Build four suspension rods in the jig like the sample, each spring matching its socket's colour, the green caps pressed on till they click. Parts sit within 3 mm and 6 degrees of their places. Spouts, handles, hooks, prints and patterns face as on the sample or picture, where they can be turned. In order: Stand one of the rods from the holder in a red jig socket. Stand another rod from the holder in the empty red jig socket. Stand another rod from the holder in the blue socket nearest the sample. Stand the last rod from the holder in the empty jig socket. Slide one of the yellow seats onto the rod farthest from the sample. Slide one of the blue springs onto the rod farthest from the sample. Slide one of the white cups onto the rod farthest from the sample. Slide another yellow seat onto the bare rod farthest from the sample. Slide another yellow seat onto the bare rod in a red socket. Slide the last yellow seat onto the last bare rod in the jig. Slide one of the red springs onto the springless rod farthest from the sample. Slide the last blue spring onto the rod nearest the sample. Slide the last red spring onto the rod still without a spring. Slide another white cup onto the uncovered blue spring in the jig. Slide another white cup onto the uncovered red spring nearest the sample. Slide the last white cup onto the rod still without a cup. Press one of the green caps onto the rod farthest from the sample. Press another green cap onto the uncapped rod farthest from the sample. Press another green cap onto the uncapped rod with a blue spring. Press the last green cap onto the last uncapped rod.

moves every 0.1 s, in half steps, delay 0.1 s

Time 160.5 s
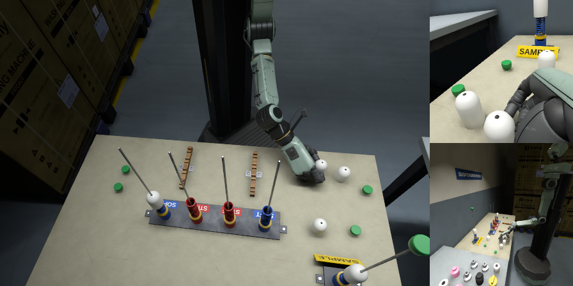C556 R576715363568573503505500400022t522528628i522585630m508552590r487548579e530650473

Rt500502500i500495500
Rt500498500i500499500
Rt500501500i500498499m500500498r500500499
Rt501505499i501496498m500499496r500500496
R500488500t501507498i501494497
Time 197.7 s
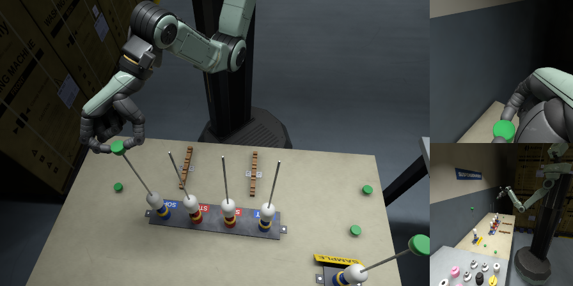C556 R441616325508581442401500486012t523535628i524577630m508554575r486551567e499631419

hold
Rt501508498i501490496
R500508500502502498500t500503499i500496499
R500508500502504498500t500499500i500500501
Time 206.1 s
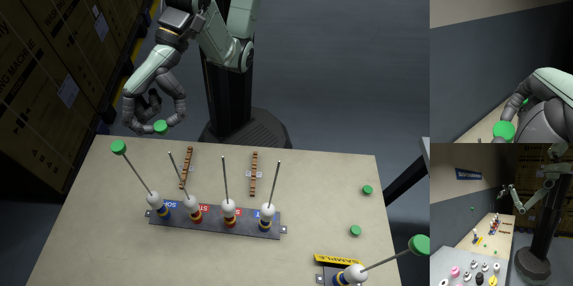C556 R465608331518581444405499469012t524535628i524577631m508554576r487552567e505634420

R506500477500500498500
R514500459
R516506457
R513514466
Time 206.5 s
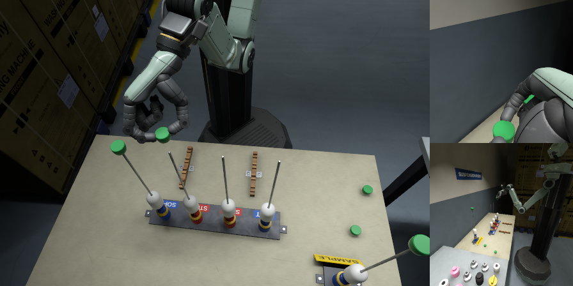C556 R467608325518581444405500469012t524535628i524577631m508554576r487552567e506632418

R507518481
R501522494
R500524500
R500524502
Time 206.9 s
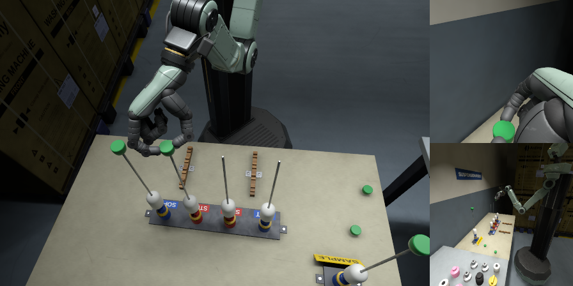C556 R468613321518581444405500469012t524535628i524577631m508554576r487552567e508633418

R502520500
R502518498
R500512500
hold
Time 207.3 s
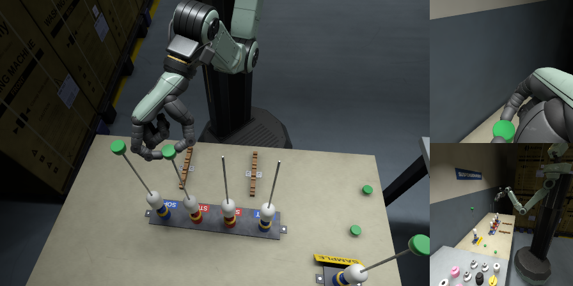C556 R469616321518581444405500469012t524535628i524577630m508554576r487552567e509635420

hold
hold
Rt500506498i500493497
R502506498502498500500t499500500i500499500
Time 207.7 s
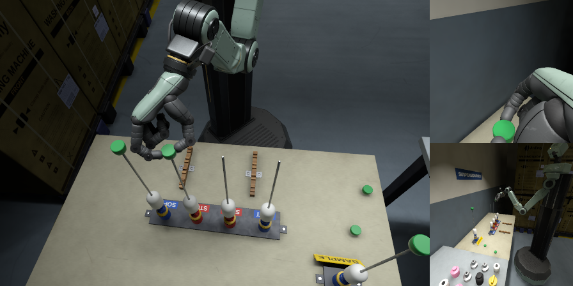C556 R468616321518581444405500469012t524535628i524577630m508554576r487552567e509635420

R500504498502496498500t500499500i500501500
R500502498502496498500
R500502500500496500500t500499500
R499496504500496500500t500498500i500501500
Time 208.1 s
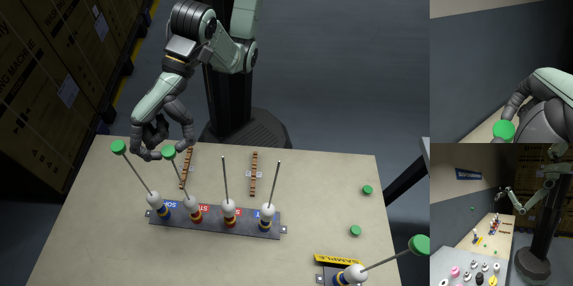C556 R469616321520581445406500466014t524533628i524579630m508554576r487552567e508634420

R495484517t500494502i500505500m500500501r500500501
R492472530t499494501i499506500m500499506r500498505
R503478544t499497500i499504500m500500507r500496508
R515494556500498500500t499500499i499501500m500500507r500497508
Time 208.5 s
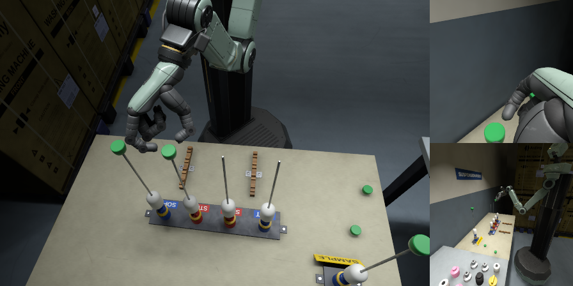C556 R468612327521581445406500465023t524527629i523584630m508553581r487550572e507635421

R537514565500494500500t499501499m500500507r500499506
R557532566500490500500t499501500m500499506r500500505
R573548555500484500500
R581556540502480500500
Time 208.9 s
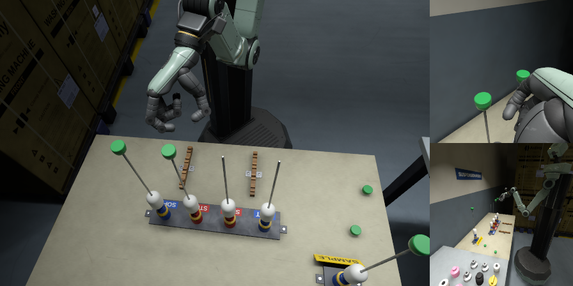C556 R480618341524581446409500458021t523528629i523584630m508553589r487548579e514643435

R583560523502476500500
R585562511500474498500m500500501
R584564505500476498500
R583564501500476500500
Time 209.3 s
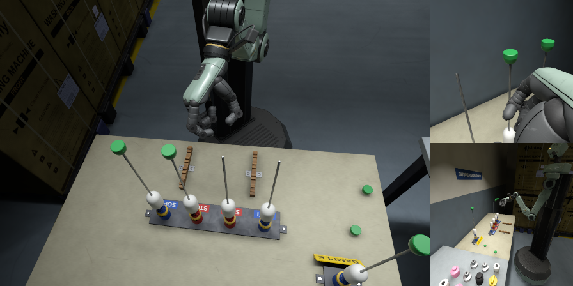C556 R496630344532581451417500445021t522528629i523584630m508553589r487549580e521647447

R585564499500476500500
R585564497500478498500
R584564495500478498500
R584564495500478500500
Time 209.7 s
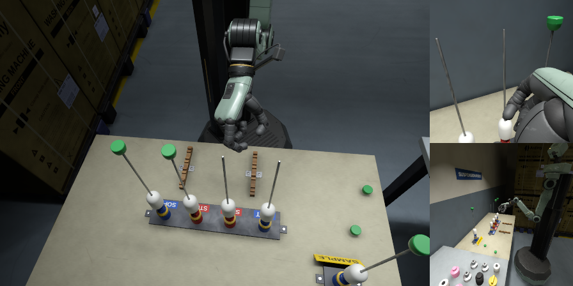C556 R518646344541581459429500429021t522529629i523584630m508553590r487549580e528650462

R585564497500480500500
R585564497500482498500
R584564495500482498500
R584562495500482498500
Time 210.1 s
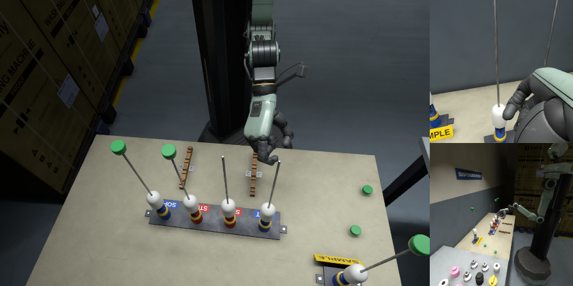C556 R537661344547581466441500420021t522529629i523584630m508553590r487549580e530650469

R585562497498484498500
R585564497498486498500
R585564497500486500500
R587562497500486500500
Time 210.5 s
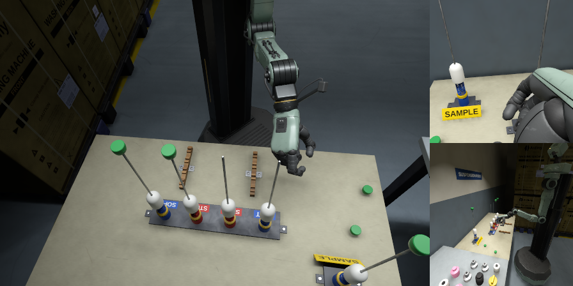C556 R557675344551581471451500413021t522528629i523584630m508553590r487549580e530650471

R587562497500486498500
R585562497500486498500
R585562499500488500500
R585564499500490500500
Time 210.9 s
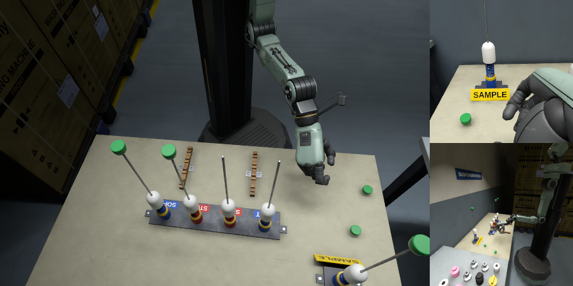C556 R576689344553581477460500408021t522529629i523584630m508553590r487549580e530650469

R587564497500488498500
R587564497500488498500
R585562497500490500500
R578560496500492500500
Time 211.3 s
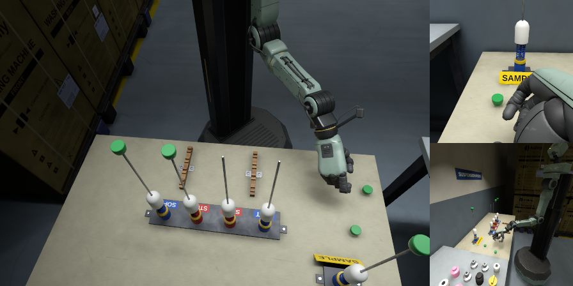C556 R595704344555581482468500405021t522528629i523584630m508553590r487549580e534650462

R562548494500494498500
R542534495
R520516497
R506502497
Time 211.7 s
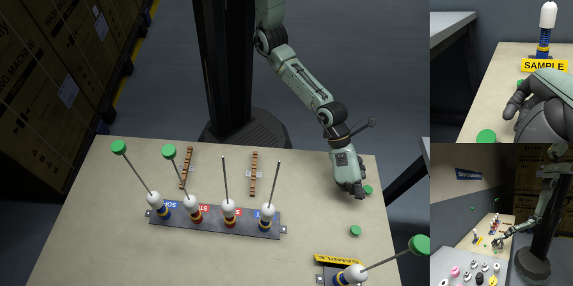C556 R605712343556581483470500404021t522528629i523584630m508553590r487549580e538649456

hold
hold
R512516496
R525530492498498500500
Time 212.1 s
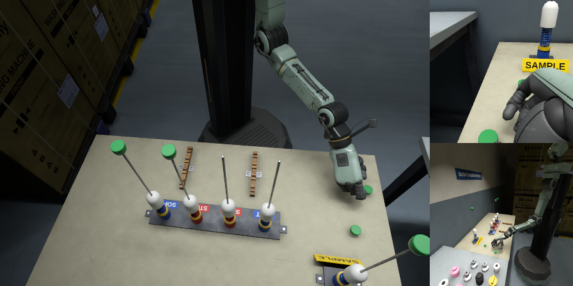C556 R606713343556581483470501404021t522528629i523584630m508553590r487549580e538649455

R527532490
R523526492
R512514496
hold
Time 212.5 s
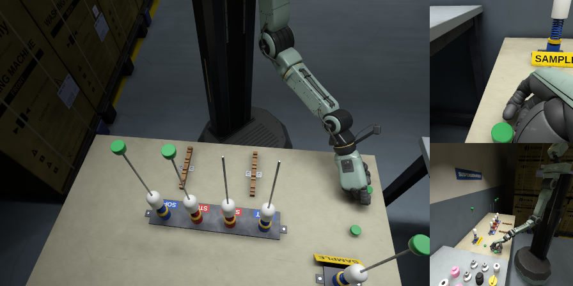C556 R611719341556581483471500404021t522528629i523584630m508553590r487549580e542648451

hold
hold
Rt500502500i500498500
Rt500505500i500495500
hold
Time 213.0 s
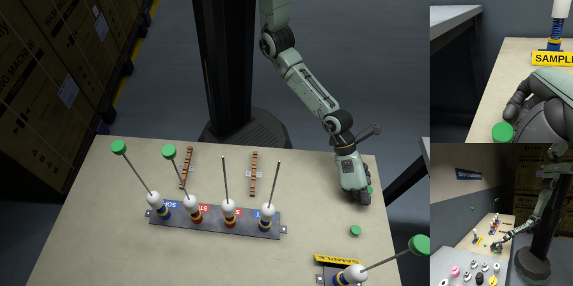C556 R611719341556581483471500404018t522530629i523582630m508553590r487549580e542648451

Ri501495500
Rt500502500i501495500
Rt500499499i500498499
Rt501505497i501494497m500500497r500500497
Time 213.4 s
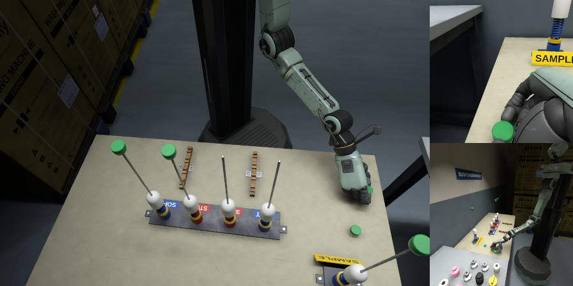C556 R611719341556581483471500404014t522532629i523578631m508553590r487549580e542648451

Rt501510495i502490495m500499496r500500496
R500496500t501511496
R498480500t501513496i502488496m500500496r500500497
R492462499500502502500m500500496r500500497
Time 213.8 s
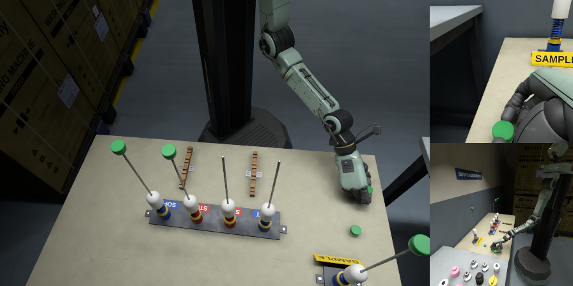C556 R611717341556581483471500404012t523534628i524577630m508552585r487549575e541648452

R471448498500508502500i502487495m500500496r500500497
R451436498500512500500m500500496r500501497
R439428495500514498500m500500496r500501497
R434424494500516500500
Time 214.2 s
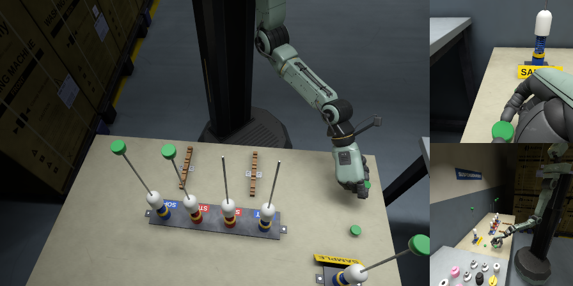C556 R601703340555581478463499407012t523534629i524577631m508552580r487549571e537649458

R430424495502518500500m500501497r500501497
R430424495500518500500
R431424497500518500500
R429424497500518500500m500501499r500501499
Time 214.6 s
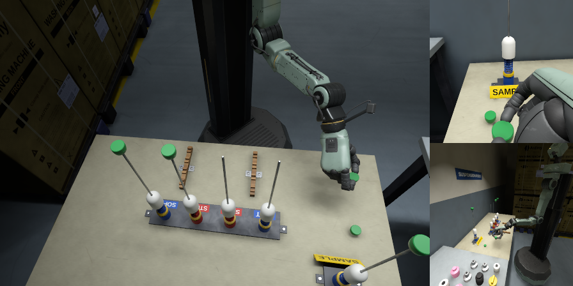C556 R585686339551581471451500413012t523534629i524577631m508553577r487550568e533650463

R428424495500518502500
R428424493500518502500
R430426495500520500500
R430426495500520500500
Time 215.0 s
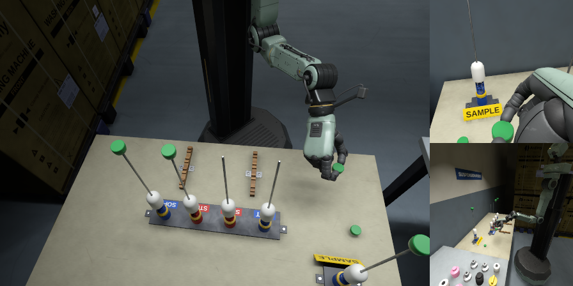C556 R569669338547581464439500421012t523534629i524577631m508554576r487551568e532650463

R428424495500522502500
R430422493500522502500
R431422488500520500500
R431424487500518500500
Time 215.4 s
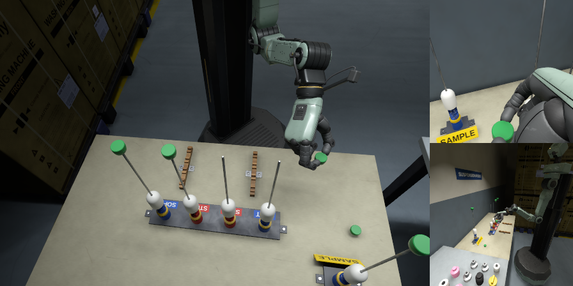C556 R553652336541581457427500431012t523534629i524577631m508554576r487551568e533650458

R432422482500514502500
R434420478500510502500
R433422474
R433422474502504500500
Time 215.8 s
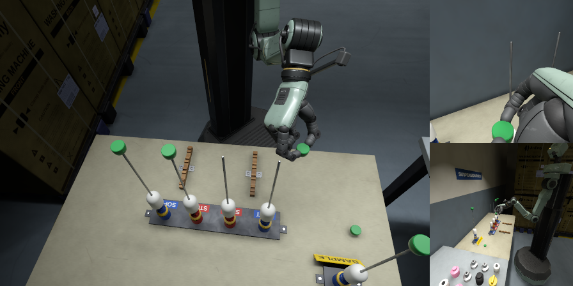C556 R538634332537581454422500437012t523534629i524577631m508554576r487551568e532647445

R435420474
R437422473
R437422471
R441426473500502502500
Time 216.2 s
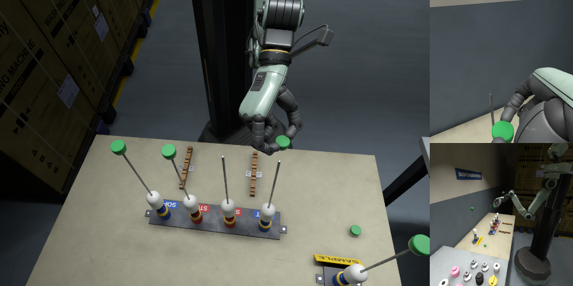C556 R523617326537581454422501438012t523534629i524577631m508554576r487551568e527640427

R456442475
R475462480
R490480489
hold
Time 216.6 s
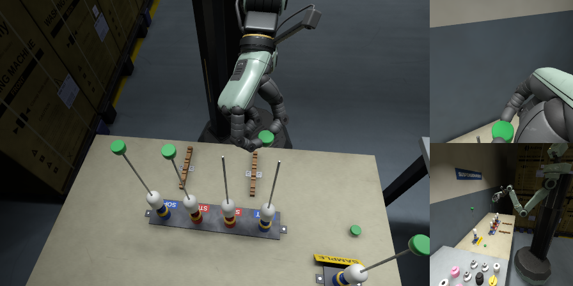C556 R517608322536581454421500438012t523534629i524577631m508554576r487551568e523635417

hold
hold
R513500482498500500500
R529502465
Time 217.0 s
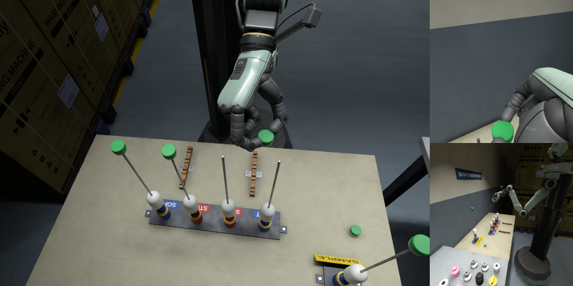C556 R518607320536581454421500438012t523534629i524577631m508554576r487551568e524635416

R531508463
R526514470
R514518484
R504522497
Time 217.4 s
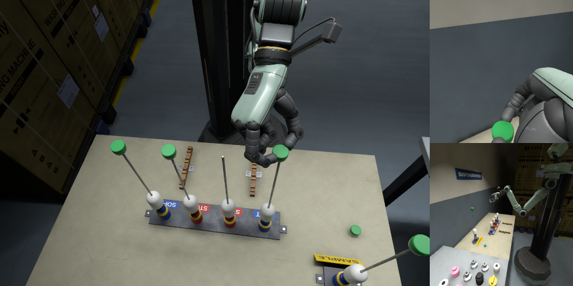C556 R523610314536581454421500438012t523534629i524577631m508554576r487551568e527634415

R500522502
R500522500
R502522498
R502520500
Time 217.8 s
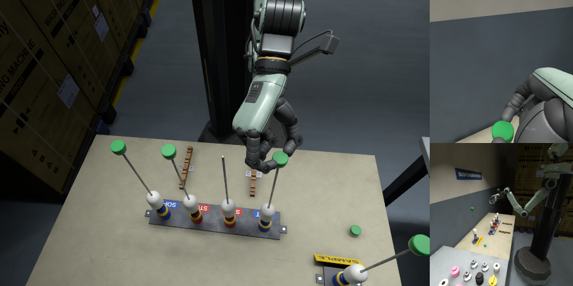C556 R523615314536581454421499438012t523534629i524577631m508554576r487551568e527636418

R500512500
R500510500500500500500
hold
hold
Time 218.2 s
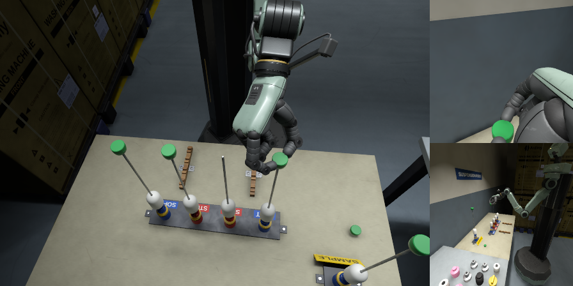C556 R523616314536581453421499438012t524534628i524577630m508554576r487551568e527637419

R502508498502498500500t500506498i500493497
R500506498t499500500i500499500
R500506498502498500500t500499500i500501500
R500504500500496500500
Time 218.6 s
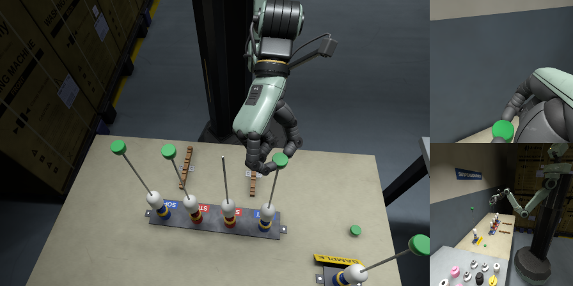C556 R523616313536581454422499437014t524534628i524578630m508554576r487551568e527636419

R500502500500496500500t500499500
R498496502t500498500i500501500
R490484512500498500500t500494500i500505500m500500501r500500501
R483474523500498500500t499494500i499506500m500499506r500498505
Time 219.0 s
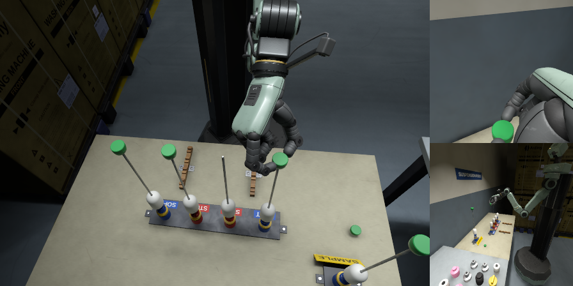C556 R523615314537581455423499436016t524532628i524580630m508554576r487551568e527636419

R481486535t499497500i499504500m500498509r500499506
R484512543t499501500i499501500m500498509r500499507
R492546552m500500507r500499506
R505572558r500499505
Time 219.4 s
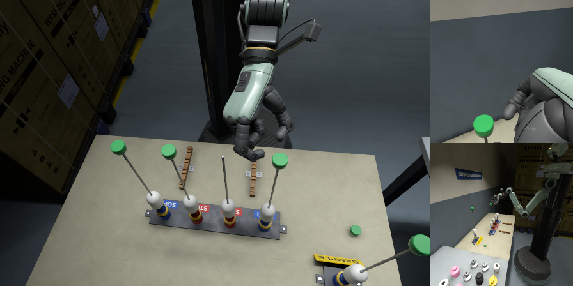C556 R519617324538581455424499435021t523528628i523584630m508552587r487549576e525640426

R522586549500498500500r500499503
R540590534500496500500m500500501
R553592518502494500500r500500501
R561590505502494500500
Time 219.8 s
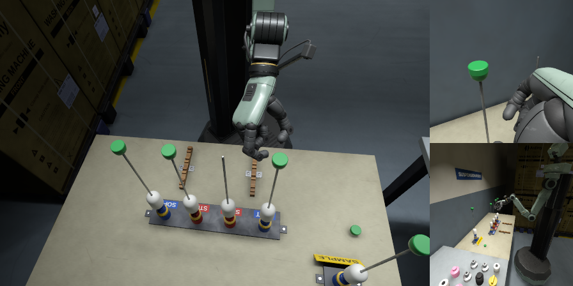C556 R527637332539581456426499433020t523529628i523584630m508552589r487548579e529647447

R566586496500494500500
R567582489500494500500
R569582485500494498500
R568580481498492498500
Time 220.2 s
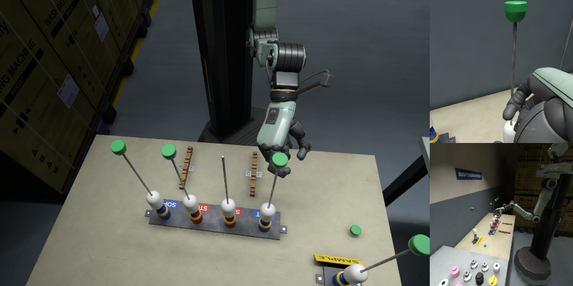C556 R542656330541581458429500430020t523529628i523584630m508552589r487549580e531649455

R567582477500490500500
R567580475500490500500
R567580473500492498500
R564580472500492498500
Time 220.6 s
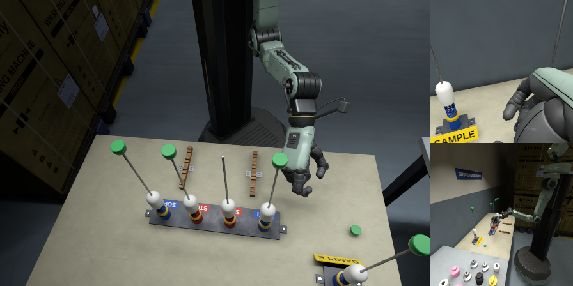C556 R558674325544581462434500425020t523529628i523584630m508552589r487549580e533649455

R564580472498490500500
R564580470498488500500
R564580468500490498500
R562580468500490498500
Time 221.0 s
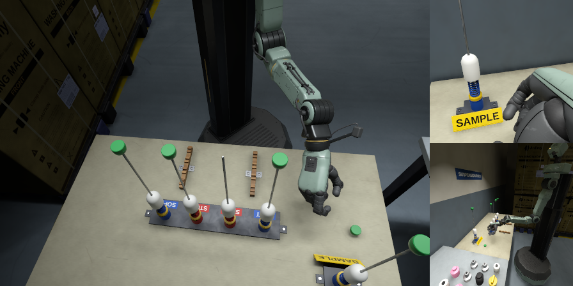C556 R572693319547581465441500419020t523529628i523584630m508552589r487549580e536648448

R560576468500490500500
R554570471500492500500
R545558475500494500500
R533542481500496500500
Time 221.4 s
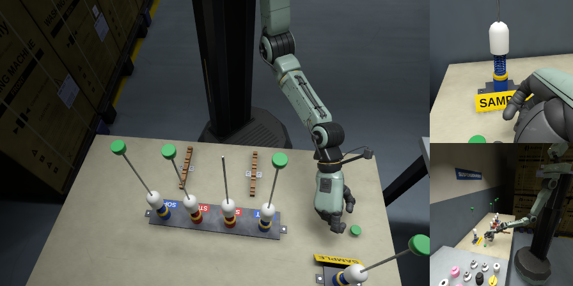C556 R585709313549581469446500416020t523529628i523584630m508552589r487549580e542644437

R518520487
hold
hold
hold
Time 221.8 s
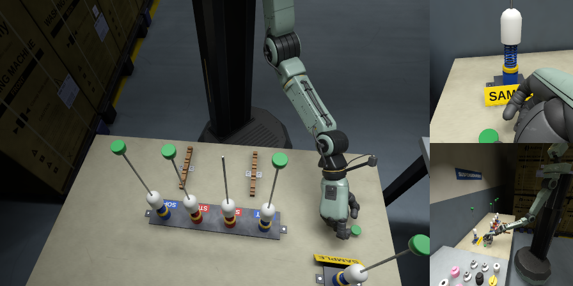C556 R587712312550581469447500415020t523529628i523584630m508552589r487549580e543643434

hold
hold
R511516492
R522530484
R524532484
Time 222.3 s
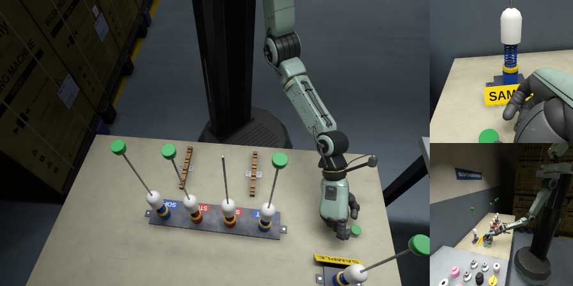C556 R589714310550581469447500415020t523529628i523584630m508552589r487549580e545641430

R520528487
R511516494
hold
R500498500
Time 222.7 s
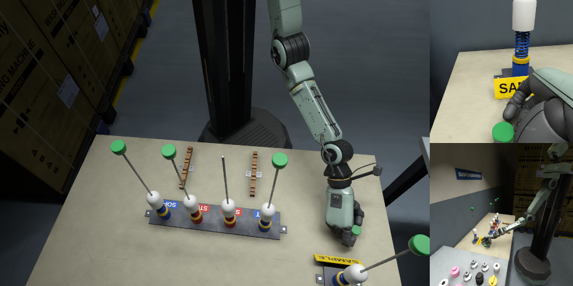C556 R592719308550581469447500415020t523529628i523584630m508552589r487549580e548638426

hold
Rt499501500i500498500
Rt499505500i500495500
hold
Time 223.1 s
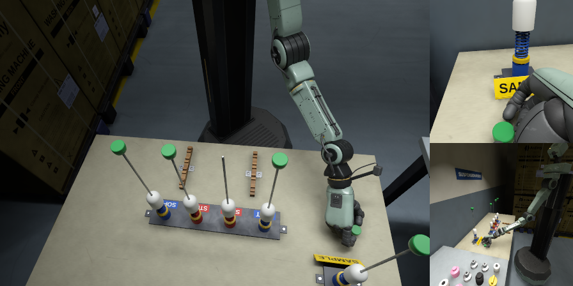C556 R592719308550581469447500415019t522529628i523583630m508552589r487549580e548638426

Ri500495500
Ri501495500
Rt501499500i501498499
Rt501504498i501494497m500500497r500500497
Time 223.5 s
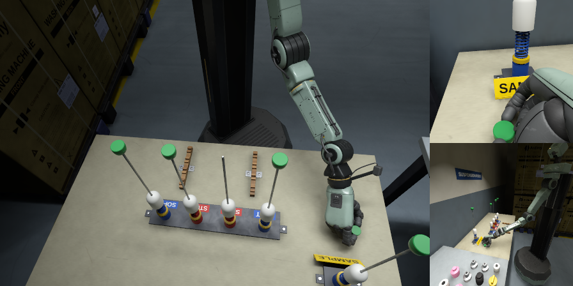C556 R592719308550581469447500415014t522533629i523578631m508552589r487549580e548638426

Rt501510496i501490495m500500496r500500496
R498496500t501511495
R496480501t501513496i502487495m500500496r500500497
R492462503500502500500t501512496m500500496r500500497
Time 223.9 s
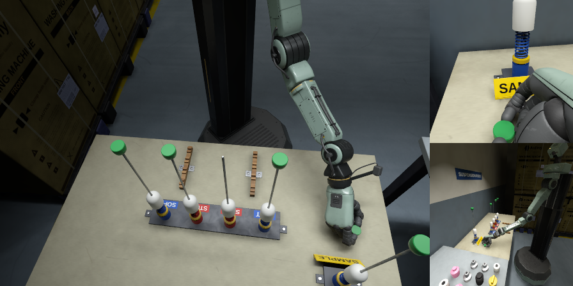C556 R592718308550581469447500415012t523534627i523577630m508552585r487549576e547639427

R475450510500506500500m500500496r500500497
R458446517500510500500m500500496r500501497
R447440521500514500500m500500496r500501497
R437432524500516500500
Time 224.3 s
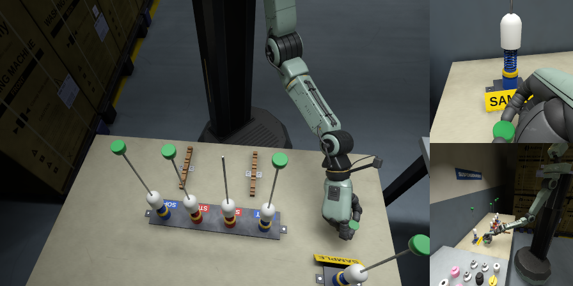C556 R585707311548581466442500419011t523535628i523577631m508553580r487549572e542644437

R431428527500518500500m500501497r500501497
R429428527500518500500
R427426528500518500500
R425426528500518500500r500501498
